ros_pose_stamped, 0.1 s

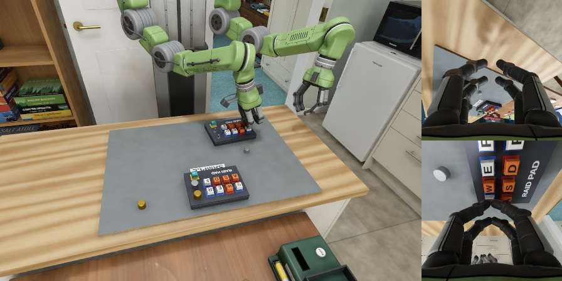R 459 200 69, -5 32 -95, -99 -12 1, 0, tips 18 -10 147, 18 6 147, -18 4 146, -18 -6 145. L 469 388 112, 13 -20 -97, 84 54 0, 14, tips 18 15 147, 18 -15 147, -18 -15 147, -18 15 147. Base. Camera 1118 -107 546, -76 18 -63, 20 98 4
right_pose: {position: {x: 0.4590, y: 0.2004, z: 0.0685}, orientation: {x: -0.739, y: 0.653, z: 0.125, w: 0.103}}
right_gripper: {position: 0.0000}
right_thumb: {thumb_x: 0.0180, thumb_y: -0.0095, thumb_z: 0.1468}
right_index: {index_x: 0.0184, index_y: 0.0064, index_z: 0.1472}
right_middle: {middle_x: -0.0184, middle_y: 0.0045, middle_z: 0.1455}
right_ring: {ring_x: -0.0184, ring_y: -0.0060, ring_z: 0.1454}
left_pose: {position: {x: 0.4693, y: 0.3878, z: 0.1117}, orientation: {x: 0.477, y: 0.870, z: -0.059, w: 0.105}}
left_gripper: {position: 0.0143}
left_thumb: {thumb_x: 0.0180, thumb_y: 0.0150, thumb_z: 0.1465}
left_index: {index_x: 0.0184, index_y: -0.0153, index_z: 0.1467}
left_middle: {middle_x: -0.0184, middle_y: -0.0149, middle_z: 0.1468}
left_ring: {ring_x: -0.0184, ring_y: 0.0150, ring_z: 0.1466}
base: {forward: 0.0000, left: 0.0000, turn_left: 0.000}

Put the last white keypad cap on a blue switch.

right_pose: {position: {x: 0.4580, y: 0.1994, z: 0.0638}, orientation: {x: -0.739, y: 0.654, z: 0.125, w: 0.103}}
right_thumb: {thumb_x: 0.0180, thumb_y: 0.0125, thumb_z: 0.1338}
right_index: {index_x: 0.0184, index_y: -0.0256, index_z: 0.1262}
right_middle: {middle_x: -0.0184, middle_y: -0.0225, middle_z: 0.1275}
right_ring: {ring_x: -0.0184, ring_y: 0.0210, ring_z: 0.1284}
left_pose: {position: {x: 0.4694, y: 0.3879, z: 0.1116}, orientation: {x: 0.477, y: 0.870, z: -0.059, w: 0.105}}
left_gripper: {position: 0.0145}
left_thumb: {thumb_x: 0.0180, thumb_y: 0.0157, thumb_z: 0.1463}
left_index: {index_x: 0.0184, index_y: -0.0156, index_z: 0.1468}
left_middle: {middle_x: -0.0184, middle_y: -0.0148, middle_z: 0.1471}
left_ring: {ring_x: -0.0184, ring_y: 0.0151, ring_z: 0.1471}
base: {forward: 0.0001, left: 0.0001, turn_left: 0.000}
